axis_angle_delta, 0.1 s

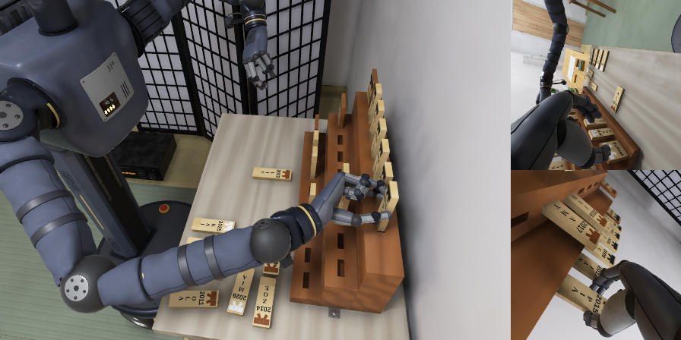R 766 -73 1055, 97 23 -1, -23 97 1, 30, tips 14 24 124, 23 69 125, 7 69 125, -10 42 56, -22 42 51. L 408 303 997, 54 -6 -84, 10 99 0, 44, tips 15 -17 124, 24 -76 125, 7 -76 125, -9 -40 66, -21 -39 59. Base. Camera 708 -489 1585, -27 60 -76, 93 36 -5

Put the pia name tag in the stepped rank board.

right position: 0.0 0.0 -0.6; rotation: -0.33 -0.86 -0.39 0.1; gripper: 1.5; thumb: 0.4 3.0 -1.1; index: -0.2 -1.6 -0.5; middle: -0.1 -1.4 -0.5; ring: 0.0 -0.1 0.1; little: 0.0 0.0 0.0
left position: 0.0 0.0 0.0; thumb: 0.0 0.0 0.0; index: 0.0 0.0 0.0; middle: 0.0 0.0 0.0; ring: 0.0 0.0 -0.1; little: 0.0 0.0 0.0
base: 0.0 0.0 0.0
